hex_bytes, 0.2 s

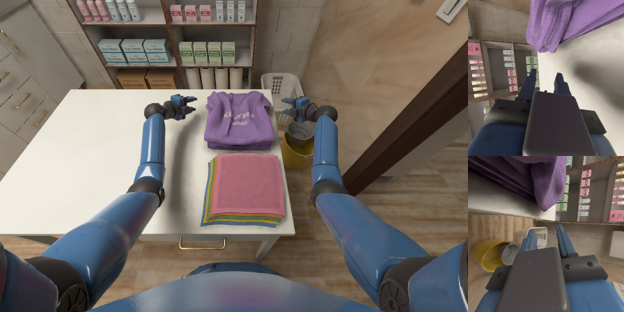R 238 604 705, -45 45 77, -22 -89 39, 42. L -190 602 714, 44 45 78, -22 89 -39, 39. Base. Head 0 55. Camera 1472, 0 82 57, 100 0 0

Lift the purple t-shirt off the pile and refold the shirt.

7DE7F28977818147EA8DB7E07EA8AF87F7F681896F800800800800800
